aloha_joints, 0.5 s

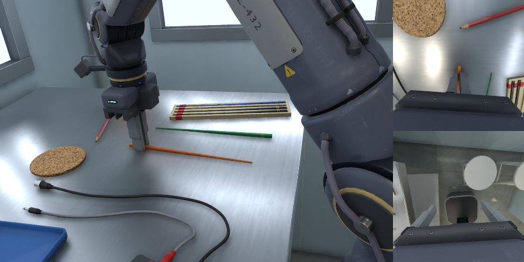R joints -38 35 -4 81 -15 77 40, 445 12 129, 0 0 -100, 0 -100 0, 110. L joints 46 18 -1 90 -15 59 -146, 333 555 12, 0 -1 -100, 97 -25 0, 6. Torso joints 371. Camera -253 332 340, 87 17 -45, 15 -98 -9
[0.803, 0.307, -0.024, 1.567, -0.263, 1.025, -2.543, 0.05, -0.670, 0.608, -0.064, 1.407, -0.254, 1.342, 0.695, 1.00, 0.371]

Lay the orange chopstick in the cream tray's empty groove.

[0.763, 0.250, -0.025, 1.533, -0.262, 1.123, -2.449, 0.00, -0.669, 0.608, -0.064, 1.407, -0.254, 1.342, 0.695, 1.00, 0.371]
